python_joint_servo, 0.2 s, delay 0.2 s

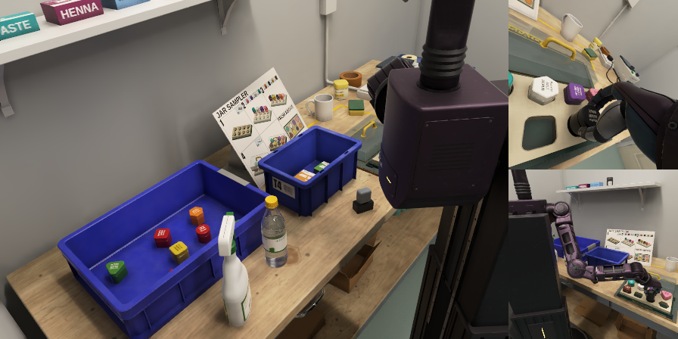R joints -38 6 105 82 52 -56 -24, -178 -588 84, 1 -12 -99, 11 -99 12, 34, tips 13 14 105, 20 61 105, 5 61 105, -9 36 47, -18 35 43. Torso joints 866. Base. Camera 327 648 846, 6 -82 -57, -100 -1 -9
arm.servo_j([-0.664, 0.101, 1.836, 1.424, 0.902, -0.977, -0.425])
arm.gripper.move(0.034)
arm.move_thumb(0.013, 0.014, 0.105)
arm.move_index(0.020, 0.061, 0.105)
arm.move_middle(0.005, 0.061, 0.105)
arm.move_ring(-0.009, 0.036, 0.047)
arm.move_little(-0.018, 0.035, 0.043)
torso.move(0.866)
base.move(0.000, 0.000, 0.000)

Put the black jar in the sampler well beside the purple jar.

arm.servo_j([-0.674, 0.127, 1.832, 1.373, 0.918, -0.987, -0.432])
arm.gripper.move(0.020)
arm.move_thumb(0.014, 0.032, 0.101)
arm.move_index(0.019, 0.051, 0.103)
arm.move_middle(0.005, 0.052, 0.103)
